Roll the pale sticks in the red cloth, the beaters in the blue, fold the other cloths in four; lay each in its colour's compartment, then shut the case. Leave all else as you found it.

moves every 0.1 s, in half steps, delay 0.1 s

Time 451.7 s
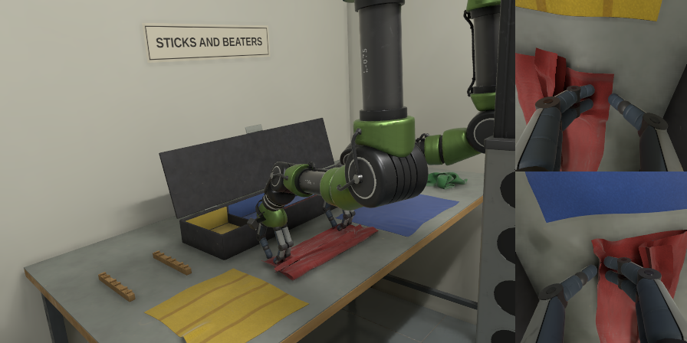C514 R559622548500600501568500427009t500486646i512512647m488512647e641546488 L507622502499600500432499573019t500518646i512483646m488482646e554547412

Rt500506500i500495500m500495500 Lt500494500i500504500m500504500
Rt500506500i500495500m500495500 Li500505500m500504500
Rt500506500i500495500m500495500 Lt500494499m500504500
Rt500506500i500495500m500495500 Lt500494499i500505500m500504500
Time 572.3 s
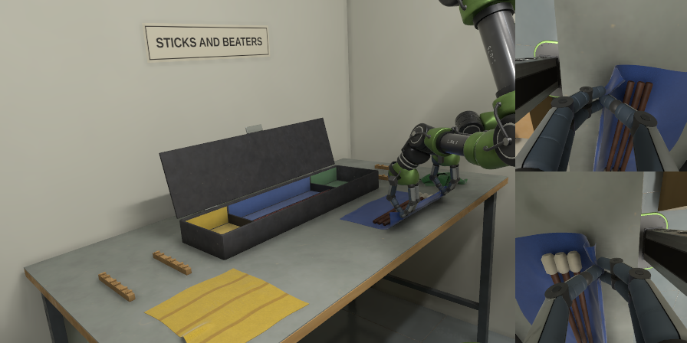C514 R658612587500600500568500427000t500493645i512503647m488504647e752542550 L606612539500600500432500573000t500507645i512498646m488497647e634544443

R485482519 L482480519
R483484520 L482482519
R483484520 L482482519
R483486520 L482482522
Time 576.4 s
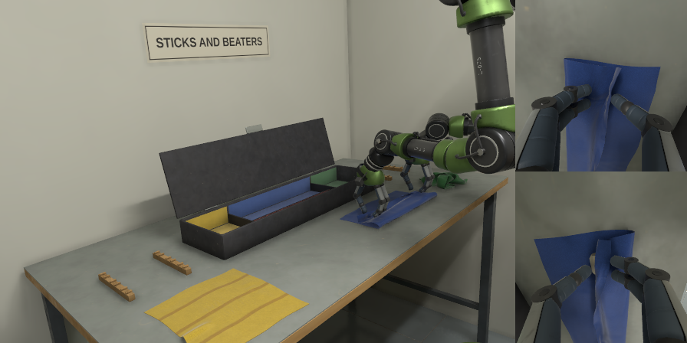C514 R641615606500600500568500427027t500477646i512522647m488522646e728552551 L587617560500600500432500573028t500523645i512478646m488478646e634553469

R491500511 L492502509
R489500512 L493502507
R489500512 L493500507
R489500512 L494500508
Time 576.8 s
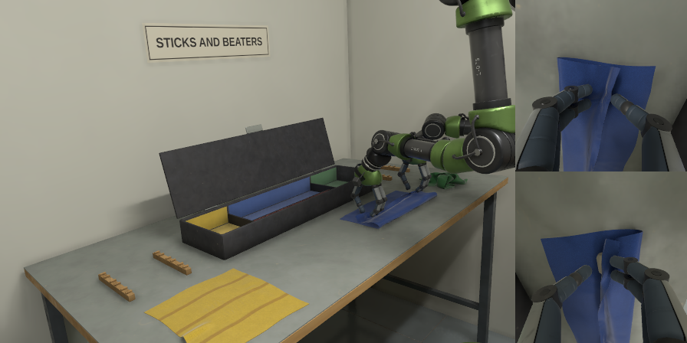C514 R639615608500600500568500427026t500478646i512521647m488521646e725553552 L586617562500600500432500573027t500523645i512479646m488479646e633554471

R491500511 L492500509
R491500511 L492500509
R489500512 L493500507
R489502512 L493500507
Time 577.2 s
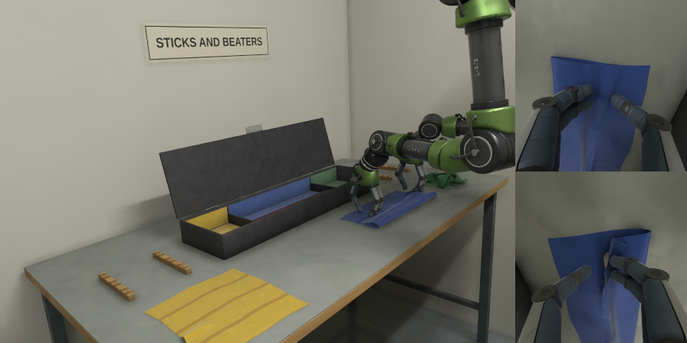C514 R637615611500600500568500427026t500478646i512521647m488521646e723553553 L584617564500600500432500573027t500523645i512479646m488479646e632554473

R491502511 L493500507
R491502511 L494500508
R491502508 L495500507
R493502507 L497500505
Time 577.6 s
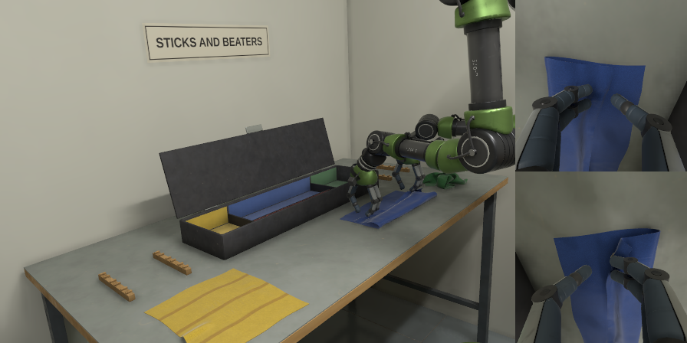C514 R635616613500600500568500427026t500478646i512521647m488521646e720554554 L583618565500600500432500573027t500523645i512479646m488479646e631554475

hold
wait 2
L501498499
hold
hold
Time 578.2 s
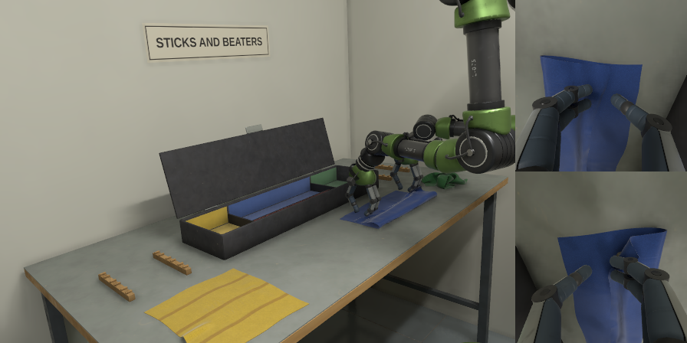C514 R635616613500600500568500427026t500478646i512521647m488521646e720554555 L582618566500600500432500573027t500523645i512479646m488479646e631555475

R503498497 L501498499
hold
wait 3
R502496496 L501498499
R503492492 L500496500
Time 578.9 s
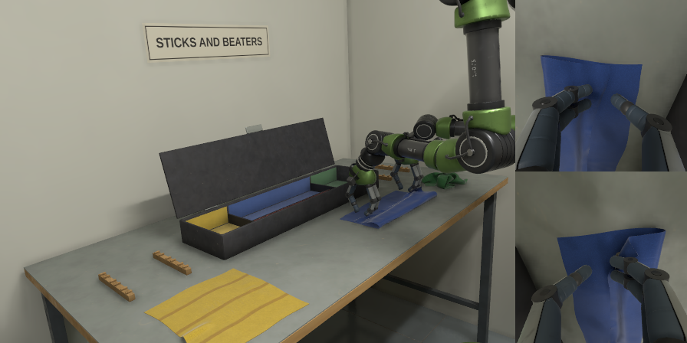C514 R635616613500600500568500427026t500478646i512521647m488521646e720554555 L582618566500600500432500573027t500523645i512479646m488479646e631555475

R507486486 L500494500
R510484481 L499492501
R513488472 L497492500
R516492464 L496490501
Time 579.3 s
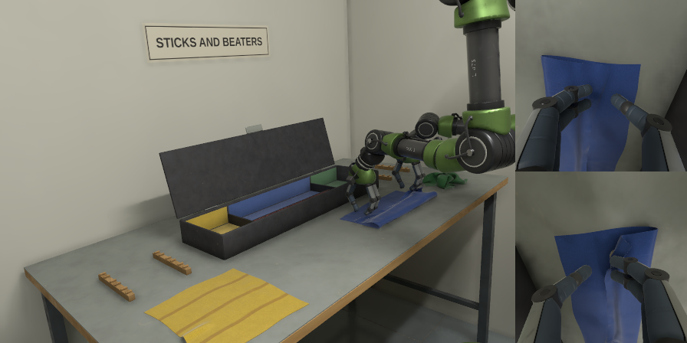C514 R636613611500600500568500427026t500478646i512521647m488521646e722553554 L582617566500600500432500573027t500523645i512479646m488479646e631555476

R520498459 L497490503
R521500460 L497490503
R519504464 L497492503
R517506474 L497492503
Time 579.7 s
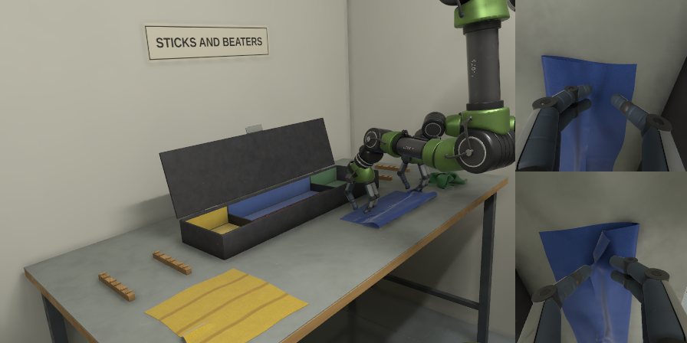C514 R639613605500600500568500427026t500478646i512521647m488521646e727552552 L581615567500600500432500573027t500523645i512479646m488479646e631555476

R509508486 L497492503
R506508500 L496492504
R499506511 L496494504
R497502518 L496494504
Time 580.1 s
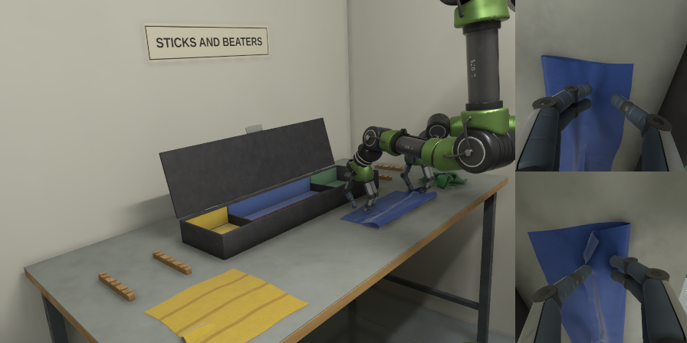C514 R641615603500600500568500427026t500478646i512521647m488521646e730552552 L581614567500600500432500573027t500523645i512479646m488479646e631555477

R496500522 L496496504
R496498522 L494496505
R494498524 L494498505
R494498524 L493498504
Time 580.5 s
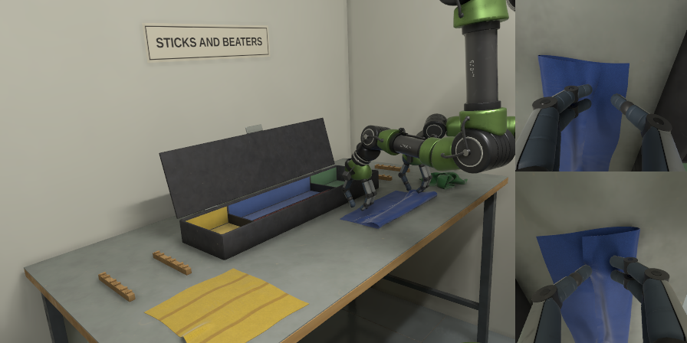C514 R640615607500600500568500427026t500478646i512521647m488521646e726552552 L579614569500600500432500573027t500523645i512479646m488479646e630555478

R494498524 L494500502
R496500522 L494498502
R496500522 L496498504
R496498522 L494498505
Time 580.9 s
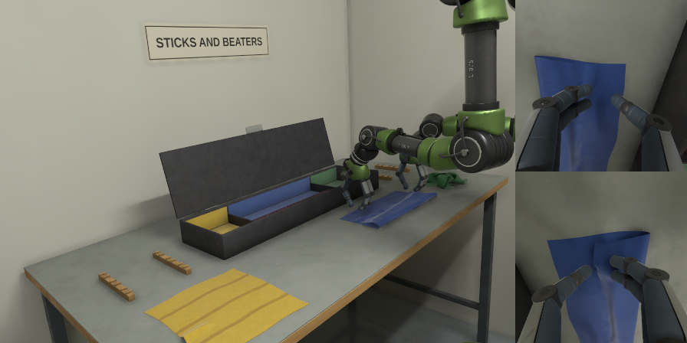C514 R639615611500600500568500427026t500478646i512521647m488521646e724553552 L578614569500600500432500573027t500523645i512479646m488479646e630555479

R494498524 L494500505
R496498522 L494500505
R494498524 L496500504
R493496522 L496498504
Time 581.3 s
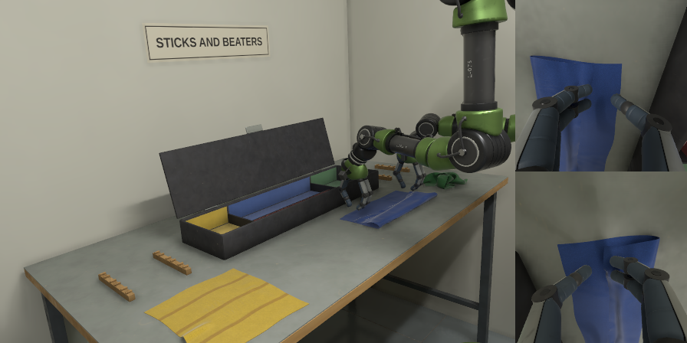C514 R638615615500600500568500427026t500478646i512521647m488521646e721554553 L577614570500600500432500573027t500523645i512479646m488479646e629555481

R489488521 L496498504
R485482516 L494498505
R475480514 L494498505
R470488511 L493498504
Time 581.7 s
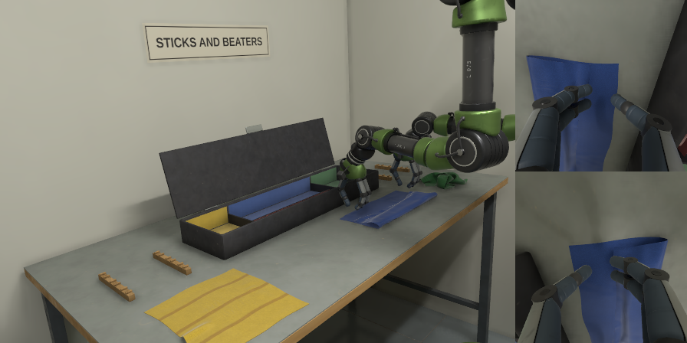C514 R635613619500600500568500427026t500478646i512521647m488521646e718554555 L576614571500600500432500573027t500523645i512479646m488479646e628555482

R465498509 L493498504
R463504509 L494500502
R467508508 L496500504
R473506505
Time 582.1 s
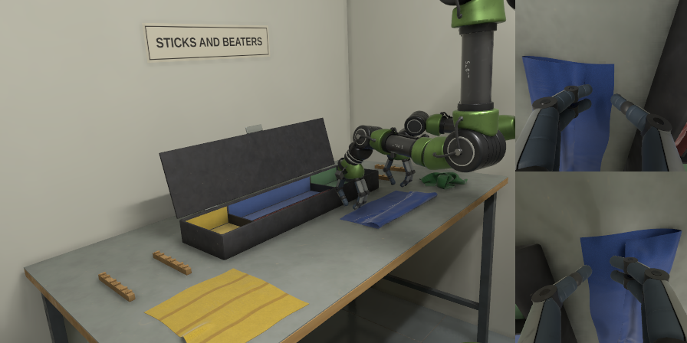C514 R628613621500600500568500427026t500478646i512521647m488521646e712555559 L575614572500600500432500573027t500523645i512479646m488479646e628555483

R486504502 L499498501
hold
hold
hold
R501506499t500498500i500502500m500503501 L501504499t500502500i500498500m500498500
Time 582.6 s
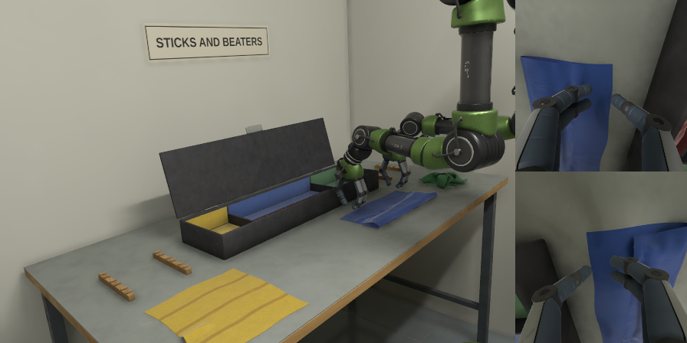C514 R626614621500600500568500427026t500478646i512521647m488521646e710555560 L574614573500600500432500573027t500523645i512479646m488479646e627555484

R500512500 L500512500
R499522501i500502500m500502500 L499520501i500498500
R499526501 L499526501
R499526501 L500526500
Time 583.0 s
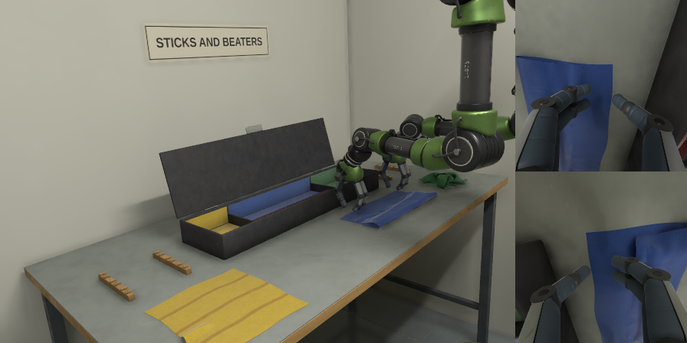C514 R626617621500600500568500427030t500476646i512523647m488523647e710555561 L574617573500600500432500573030t500525645i512477647m488477646e627555484

R500522500 L500522500
R500518500 L500518500
R501516499 L501516499
R501512499 L501514499
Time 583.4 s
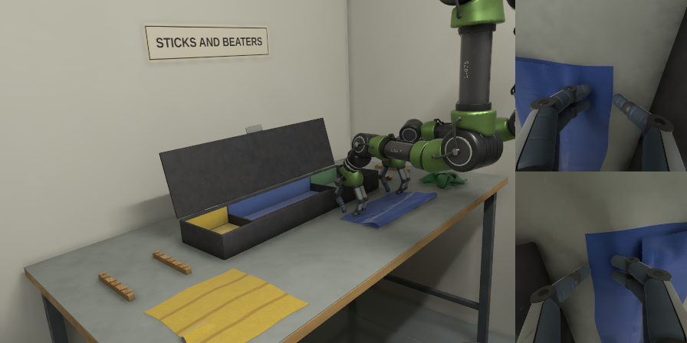C514 R626620622500600500568500427030t500476646i512523647m488523646e709555561 L574620573500600500432500573030t500525645i512477647m488477646e627555485

R501510499 L501510499
L501506499
hold
hold
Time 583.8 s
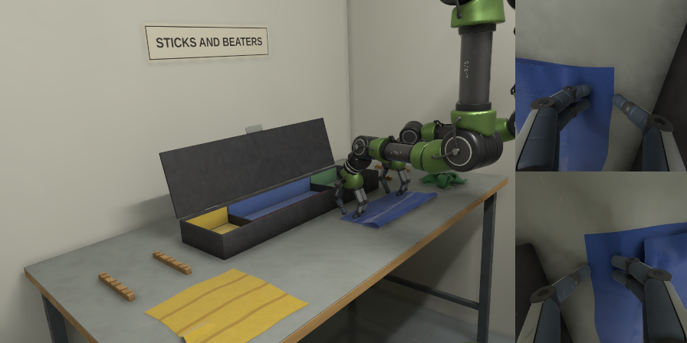C514 R626622622500600500568500427030t500476646i512523647m488523646e709555561 L574622573500600500432500573030t500525645i512477646m488477646e627555485

Rt500499500
hold
Rt500504500i500496500m500496500 Lt500496500i500503500m500503500
Rt500505500i500495500 Li500504500m500504500
Rt500505500m500496500 Lt500496500i500504500
Rt500505500i500495500m500496500 Lt500496500i500504500m500504500
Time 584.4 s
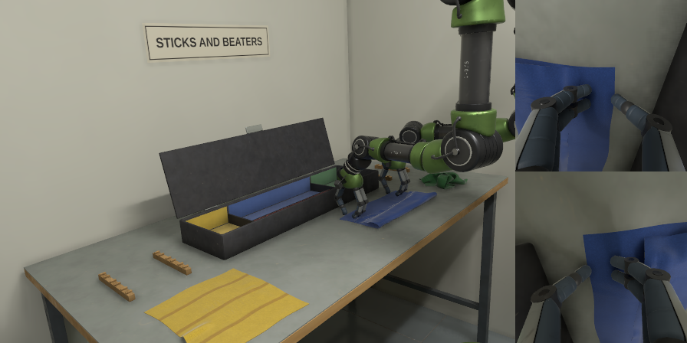C514 R626622622500600500568500427024t500479646i512520646m488520646e709555561 L574622573500600500432500573025t500522645i512479646m488480646e627555485

Rt500505500i500495500m500496500 Lt500496500i500504500m500504500
Rt500505500m500496500 Lt500496500i500504500m500504500
Rt500505500i500495500m500495500 Lt500496500i500504500m500504500
Rt500505500i500495500 Lt500496500i500504500m500504500
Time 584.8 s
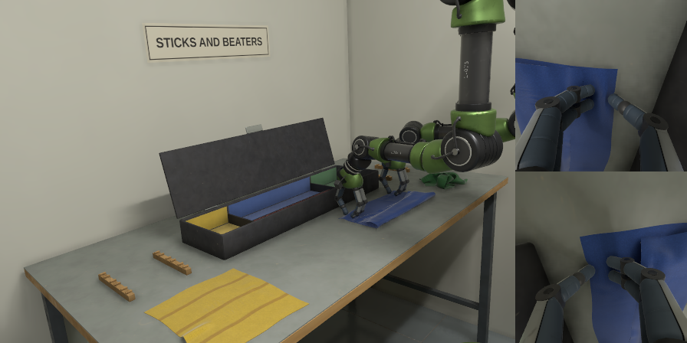C514 R626622622500600500568500427015t500484646i512515646m488516646e709555561 L574622573500600500432500573017t500518645i512484646m488484646e627555485

Rt500505500i500495500m500495500 Lt500496500i500504500m500504500
Rt500506500i500495500m500495500 Lt500496500i500504500m500504500
Rt500506500i500495500m500495500 Lt500496500i500504500m500504500
Rt500506500i500495500m500495500 Lt500495500i500504500m500504500
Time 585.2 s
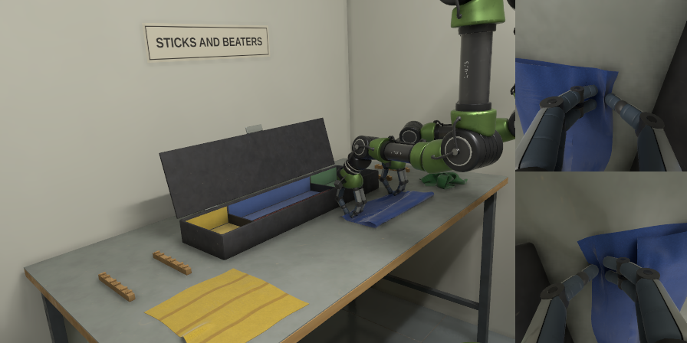C514 R626622622500600500568501427004t500489646i512510647m488511647e709555561 L574622573500600500432500573009t500514645i512488646m488488646e627555485

Rt500506500i500495500m500495500 Li500504500m500504500
Rt500506500i500494500m500495500 Lt500495500i500504500m500504500
Rt500506499i500494499m500495500 Lt500495500i500504500m500504500
Rt500502499i500498499m500494500 Lt500495500i500505500m500505500
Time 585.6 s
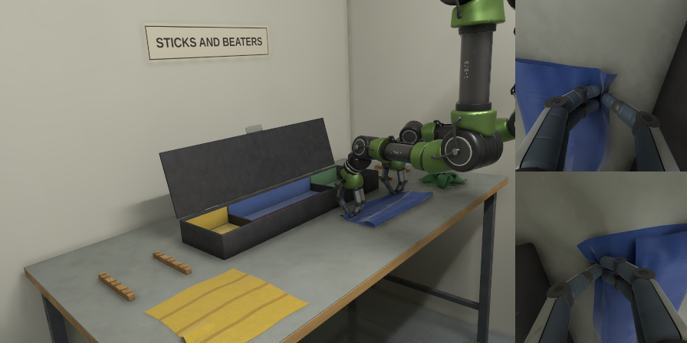C514 R626621622500600500568500427000t500494646i512508648m488506647e709555561 L574622573500600500432500573000t500509645i512492646m488492646e627555485

Rt500503499i500497499m500498499 Lt500495500i500505500m500505500
Rt500513493i500489495m500491495 Lt500495500i500505500m500505500
Rt500523487i500481491m500484491 Lt500497500i500506500m500506500
Rt500529480i500476486m500478487 Lt500492496i500506497m500506497
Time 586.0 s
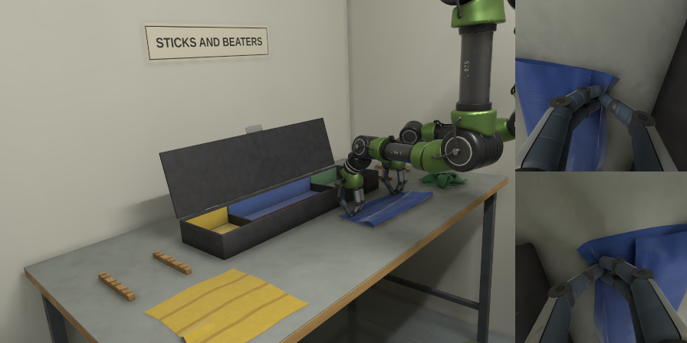C514 R626621622500600500568500427000t500496646i512505647m488504647e709555561 L574621573500600500432500573000t500506647i512494648m488494648e627555485

Rt500528481i500477487 Lt500481489i500516492m500516492
Lt500471482i500523487m500523487
Rt500524484 Lt500469480i500525486m500525486
hold
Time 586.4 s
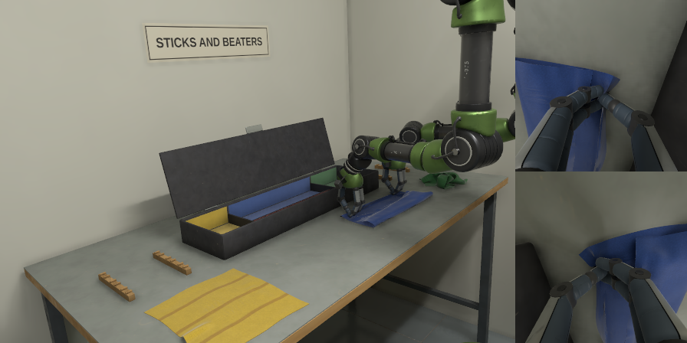C514 R626622622500600500568500427000t500501643i512501645m488504646e709555561 L574622573500600500432500573000t500505646i512495647m488496647e627555485

Ri500481489
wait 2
R501500499 L500500497
R503496497 L500496497
R503494497 L502492496
R503492497 L502490496
R503490497 L504488496
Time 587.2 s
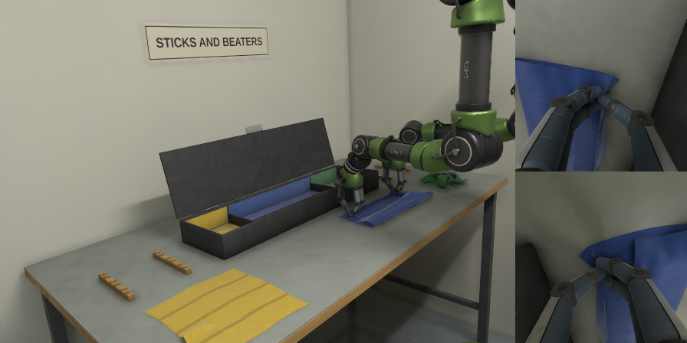C514 R626621622500600500568500427000t500501643i512501645m488502645e710555561 L574621573500600500432500573000t500505646i512495647m488496647e627556484

R503488497 L503490497
L503492497
hold
hold
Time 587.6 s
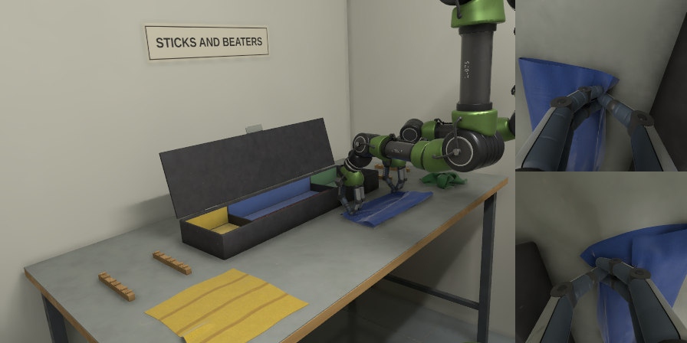C514 R626620621500600500568500427000t500501643i512501645m488502645e710555561 L574619573500600500432500573000t500505646i512495647m488496647e627555484

hold
R504492496 L503492497
R507484493 L505484493
R510478491 L508478491
R510476491 L509478489
